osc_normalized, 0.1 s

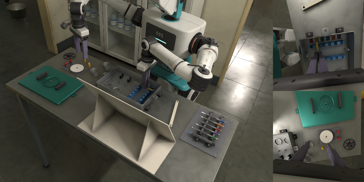R 456 -294 985, 0 0 -100, -11 -99 0, 70. L 316 69 898, 1 0 -100, 98 19 1, 6. Base. Camera 1078 686 1714, -56 -50 -66, -70 72 5

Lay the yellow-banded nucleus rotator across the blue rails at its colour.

[0.000, 0.000, 0.000, 0.000, 0.000, 0.000, -0.09, 0.000, 0.000, -0.025, 0.000, 0.000, 0.000, 1.00, 0.000, 0.000, 0.000]
